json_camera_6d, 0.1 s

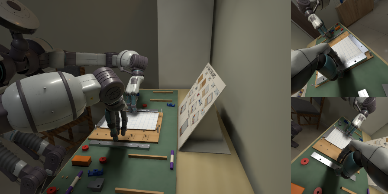R -109 142 762, 3 96 29, 18 -29 94, 27, tips 21 34 153, 30 82 155, 6 82 155. L -66 58 1053, 4 94 35, 14 -35 92, 20, tips 22 -36 154, 30 -76 155, 6 -77 154. Base. Camera 1242, -4 -94 -34
{"right": {"position": [-0.109, 0.142, 0.762], "rotation": [-0.984, -0.027, 0.178, 0.178, -0.287, 0.941], "gripper": 0.027, "thumb": [0.021, 0.034, 0.153], "index": [0.030, 0.082, 0.155], "middle": [0.006, 0.082, 0.155]}, "left": {"position": [-0.066, 0.058, 1.053], "rotation": [-0.989, -0.010, 0.151, 0.145, -0.352, 0.925], "gripper": 0.020, "thumb": [0.022, -0.036, 0.154], "index": [0.030, -0.076, 0.155], "middle": [0.006, -0.077, 0.154]}, "base": [0.000, 0.000, 0.000]}

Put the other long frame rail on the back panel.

{"right": {"position": [-0.108, 0.151, 0.766], "rotation": [-0.982, -0.030, 0.185, 0.184, -0.340, 0.922], "gripper": 0.027, "thumb": [0.021, 0.034, 0.153], "index": [0.030, 0.082, 0.155], "middle": [0.006, 0.082, 0.155]}, "left": {"position": [-0.066, 0.060, 1.053], "rotation": [-0.989, -0.009, 0.151, 0.144, -0.353, 0.925], "gripper": 0.006, "thumb": [0.023, -0.048, 0.151], "index": [0.030, -0.068, 0.152], "middle": [0.006, -0.075, 0.153]}, "base": [0.000, 0.000, 0.000]}
